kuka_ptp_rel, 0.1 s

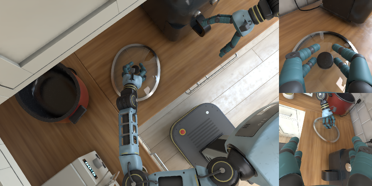R joints 48 37 -22 123 85 -87 54, 441 -60 303, 25 74 -63, 93 1 37, 112, tips 19 -66 131, 19 66 131, -19 66 131, -19 -66 131. L joints 60 65 -80 97 -77 23 -123, 580 204 70, 57 -59 -57, -72 -69 0, 25, tips 19 22 131, 19 -19 130, -19 -29 132, -19 27 132. Torso joints 774. Camera 336 348 1096, 13 -8 -99, -61 -80 -1

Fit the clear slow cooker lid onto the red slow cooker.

L: GRIP(29.9)
L: SET_middle({middle_x 0.0, middle_y 2.9, middle_z -1.4})
L: SET_ring({ring_x 0.0, ring_y -2.4, ring_z -1.1})
